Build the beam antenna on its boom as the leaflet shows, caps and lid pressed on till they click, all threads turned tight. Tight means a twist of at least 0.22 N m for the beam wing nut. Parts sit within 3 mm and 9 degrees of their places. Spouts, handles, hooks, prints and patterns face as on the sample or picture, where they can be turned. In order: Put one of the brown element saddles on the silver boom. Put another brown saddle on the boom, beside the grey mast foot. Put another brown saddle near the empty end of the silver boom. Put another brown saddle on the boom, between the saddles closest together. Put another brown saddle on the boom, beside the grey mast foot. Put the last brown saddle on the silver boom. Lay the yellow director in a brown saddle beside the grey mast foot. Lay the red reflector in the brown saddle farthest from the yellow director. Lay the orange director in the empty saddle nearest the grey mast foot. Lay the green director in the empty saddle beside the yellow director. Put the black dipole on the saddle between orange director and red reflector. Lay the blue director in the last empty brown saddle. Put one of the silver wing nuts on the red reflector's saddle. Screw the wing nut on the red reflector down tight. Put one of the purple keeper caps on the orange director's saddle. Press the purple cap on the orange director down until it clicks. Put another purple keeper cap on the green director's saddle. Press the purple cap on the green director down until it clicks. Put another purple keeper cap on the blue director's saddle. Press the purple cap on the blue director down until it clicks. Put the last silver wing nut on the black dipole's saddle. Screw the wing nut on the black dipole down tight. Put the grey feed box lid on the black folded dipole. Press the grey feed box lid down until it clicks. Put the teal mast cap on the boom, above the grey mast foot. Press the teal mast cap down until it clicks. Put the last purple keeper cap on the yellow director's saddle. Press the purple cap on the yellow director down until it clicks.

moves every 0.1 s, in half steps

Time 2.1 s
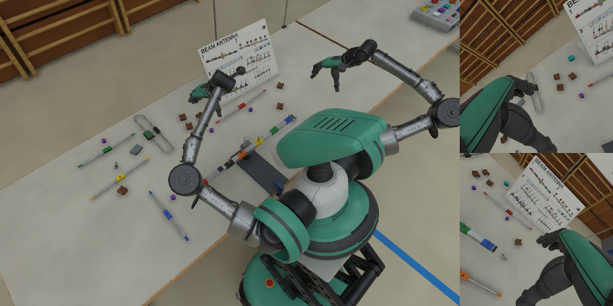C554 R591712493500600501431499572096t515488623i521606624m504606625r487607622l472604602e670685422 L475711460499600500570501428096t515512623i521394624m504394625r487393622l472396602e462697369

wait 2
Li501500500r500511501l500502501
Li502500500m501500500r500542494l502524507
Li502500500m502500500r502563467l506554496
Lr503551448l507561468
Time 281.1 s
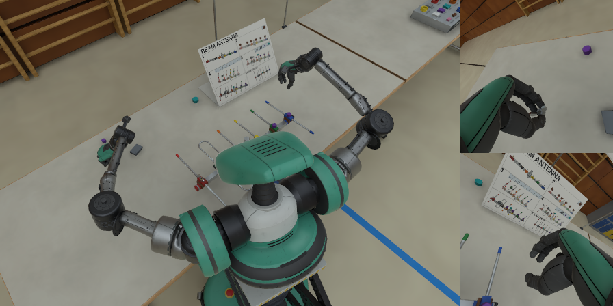C554 R555728509501600501455500589027t515526624i524568625m506568625r490540566l478539560e622708430 L371767438499600500600501498009t515465624i524441625m506441625r490458559l478459553e402711351

L570426469500522498500t501495499i499503499m500502500r500500499l500500499e486474447
L589444477500524498500t501494498i500503499m500502499r499499498e493478462
L603464488498522500500t501494498i500504499l500499498
L612478493498522500500t501493498i499505499m500503499r500499498
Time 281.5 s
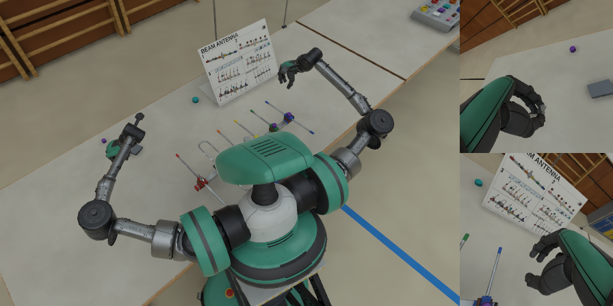C554 R555727509501600501455499589027t515526624i524568625m506568625r490540566l478539560e622707430 L388755433499600501598501482006t515463623i524442625m506442624r490457557l478459552e400707342

L614490497498522498500
L612488499500520498500t501493498i499506498m499504499
L612488497500520498500t501492498e506488520
L614488497498520498500e510482531
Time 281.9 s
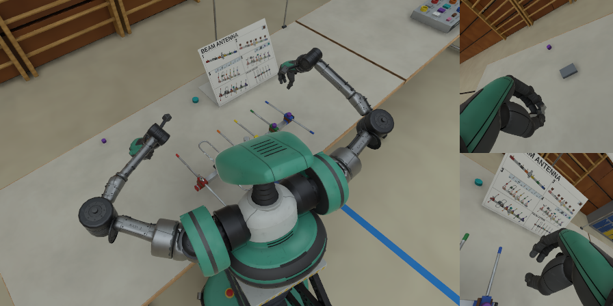C554 R555728509501600501455500589027t515526624i524568625m506568625r490540566l478539560e622708430 L413752432499600501594501467005t515463623i524443625m506443624r490457556l478458551e401705345

L612488497498520498500m500503499e513484537
L612486499500520498500
L612488497500520498500t501493498i499505499
L610486498500520500500t501494498i499504499m500502499
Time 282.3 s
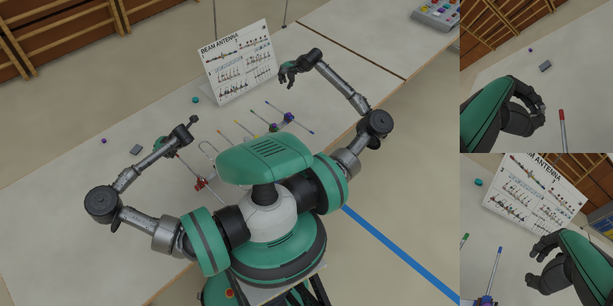C554 R555728509501600501455500589027t515526624i524568625m506568625r490540566l478539560e622708430 L437750432500600501589501454005t515463624i524443625m506443625r490457556l478458551e404703354

L610486498498520500500t501493498e528484556
L612486499498520498500i499505498m500503499e535480560
L612486499500520498500t501492498e541474559
L610488498500520500500t501491497i499506498e546460555
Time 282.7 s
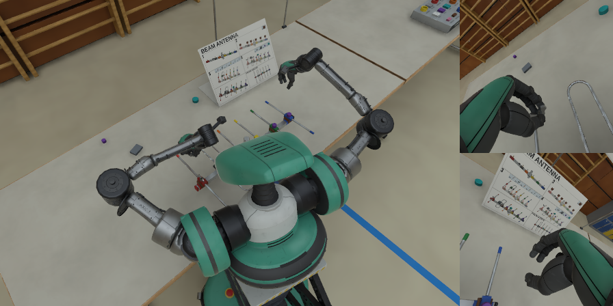C554 R555728509501600501455500589027t515526624i524568625m506568625r490540566l478539560e622708430 L461747432500600500581500441005t515463624i524443625m506443625r490457556l478458551e411698367

L610486498500520500500t501490497m500504498e554462556
L608486498500520498500e560460552
L600490498500520498500e559460542
L584492498500516498500e553468534
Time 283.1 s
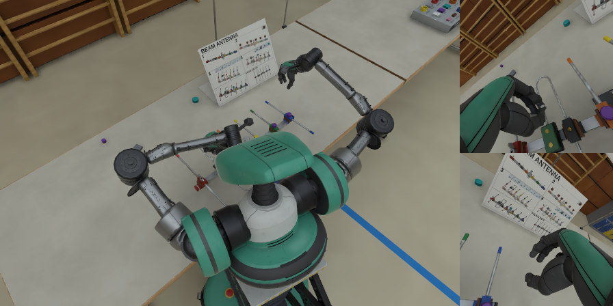C554 R555727509501600501455500589027t515526624i524568625m506568625r490540566l478539560e622708430 L484744431499600500571501430005t515463624i524443625m506443624r490457556l478458551e424689378

L554506498500510498500
L524516500
L506514500500502500500
hold
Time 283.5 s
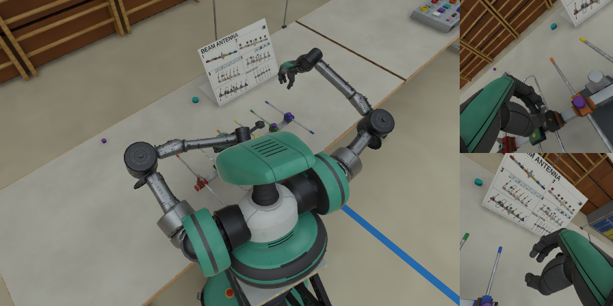C554 R555728509501600501455500589027t515526624i524568625m506568625r490540566l478539560e622707429 L491747431500600500568500426005t515463624i524443625m506443624r490457556l478458551e429688382

hold
hold
L506504494
L511510487
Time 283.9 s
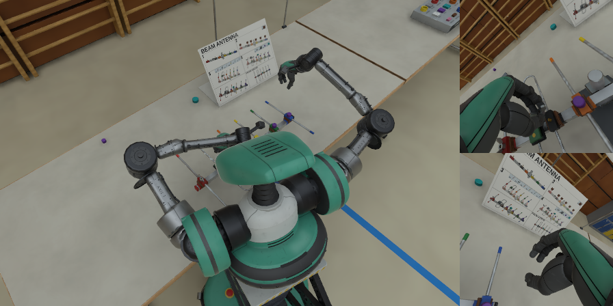C554 R555728509501600501455500589027t515526624i524568625m506568625r490540566l478539560e622707429 L492747431500600500567500426005t515463624i524443625m506443624r490457556l478458551e429689382

L509518489
L504524494
L500524498
L500518500
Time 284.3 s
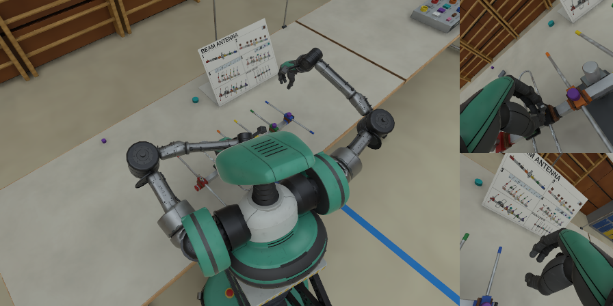C554 R555728509501600501455500589027t515526624i524568625m506568625r490540566l478539560e622707429 L493751429500600500567500426005t515463624i524443625m506443624r490457556l478458551e430691383

L500510500
L500504498t502490497i498506498m500503499
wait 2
Lt501495498i500503499m500502499
Lt499500500i501500500m500501500
Lt500501500i500499500m500499500
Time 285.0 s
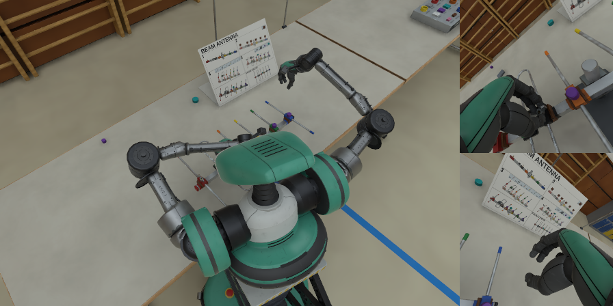C554 R555728509501600501455500589027t515526624i524568625m506568625r490540566l478539560e622707429 L493753429500600500567500426007t515464624i524443625m506443624r490457556l478458551e430691383

Lt500501500i500498500m500498500
Lt500502500i500498500m500497500
Lt500503500i500497500m500497500
Lt500509500i500490500m500491500r500502503l501502502
Lt500513500i500486500m500487501r500502504l500501503
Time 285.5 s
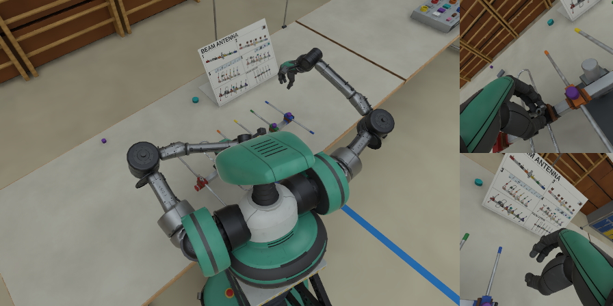C554 R555728509501600501455500589027t515526624i524568625m506568625r490540566l478539560e622707429 L493753429500600500567500426015t515468624i524438625m506438624r490457557l478458551e430691383

Lr500503504l501502506
Lt500507500r500501505l500501504
Lm500498500r500500504
Lm500499500r500499503l500500502
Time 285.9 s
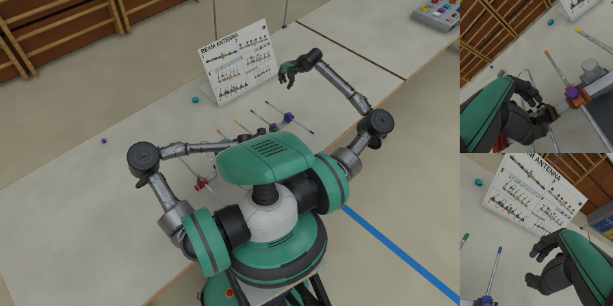C554 R555728509501600501455500589027t515526624i524568625m506568625r490540566l478539560e622707429 L493753429500600500567500426037t515479624i524427625m506427625r490460563l478460557e430691383

Lr500500502
Lr500500502l500500502
hold
hold
L490496503
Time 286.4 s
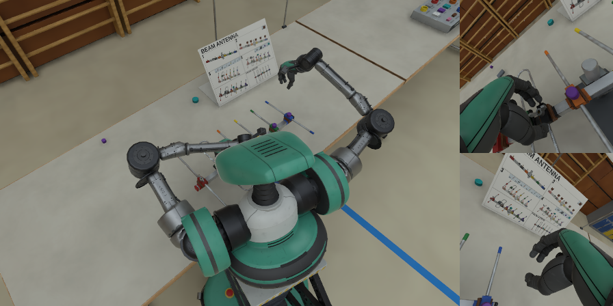C554 R555728509501600501455500589027t515526624i524568625m506568625r490540566l478539560e622707429 L493753429500600500567500426038t515480624i524426625m506427625r490459566l478460559e430691383

L482494503
L476494504
L476494504
L474496504
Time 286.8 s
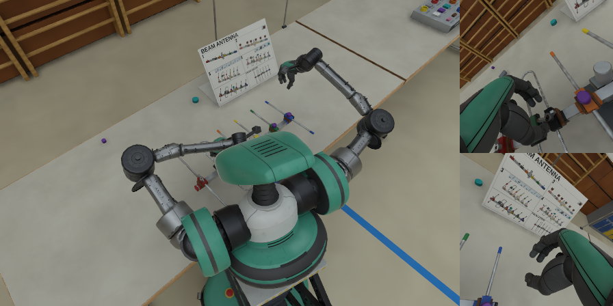C554 R555728509501600501455500589027t515526624i524568625m506568625r490540566l478539560e622707429 L488752430500600500567500426038t515480624i524426625m506427625r490459566l478460559e426691381

L474498504
L477498512
L479498520
L486500525t499496500e500494498
